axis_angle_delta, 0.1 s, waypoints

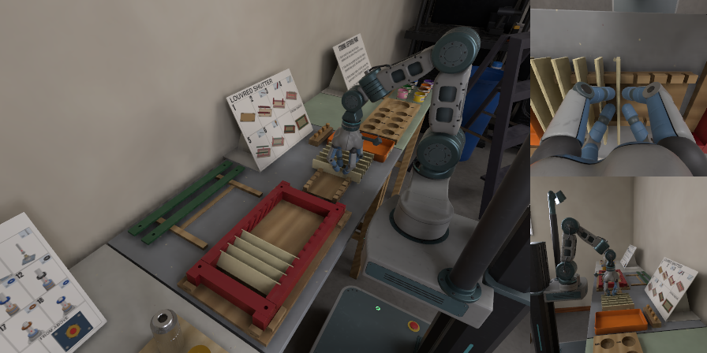R 350 -174 55, 0 -1 -100, 70 71 0, 24, tips 0 -21 157, 21 0 158, 0 22 158, -21 0 158. Base. Camera 84 774 696, 43 -68 -59, -84 -54 1

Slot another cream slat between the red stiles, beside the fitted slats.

position: 0.0 0.0 -0.8; rotation: 0.97 -0.25 -0.01 0.8; gripper: 2.3; thumb: 0.0 0.1 0.0; index: 0.0 0.0 0.0; middle: 0.0 0.0 0.0; ring: 0.0 0.0 0.0
base: 0.0 0.0 0.0
